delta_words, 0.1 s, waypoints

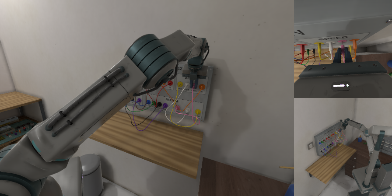R 254 178 709, 21 86 46, 90 1 -44, 10. Base. Camera 487, 1 34 94, 100 -2 0

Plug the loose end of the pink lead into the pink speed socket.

R right 7 down 1 away 14 ccw 1 close 10 B500500500
